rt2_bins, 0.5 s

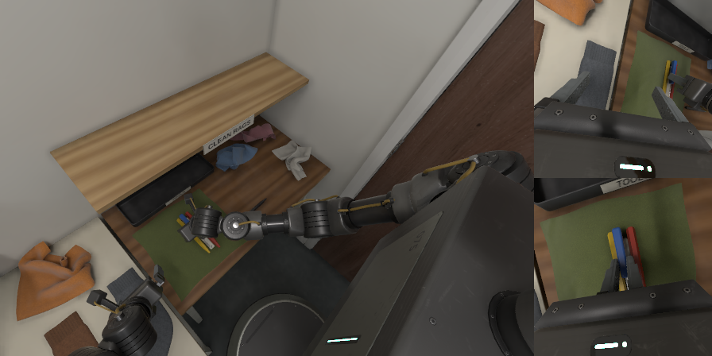R 574 15 33, 47 0 -88, 0 -100 0, 14. L 493 232 119, 58 -21 -79, 0 -97 26, 110. Camera 224 172 868, 30 -49 -82, -73 -67 13

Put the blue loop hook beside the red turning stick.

0 128 128 127 128 128 128 188 128 128 128 128 128 128 0
